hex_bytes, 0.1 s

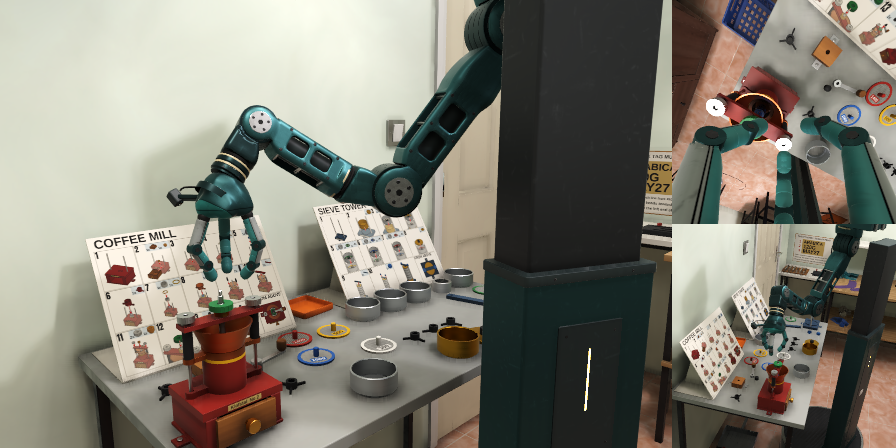R -185 230 854, 0 100 0, 71 0 71, 45, tips 0 -30 152, 27 16 153, -26 15 153. Base. Camera 481, 0 18 98, 100 2 0

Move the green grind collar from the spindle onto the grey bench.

78D7878277FF80283CB29800800800800800800800800800800800800
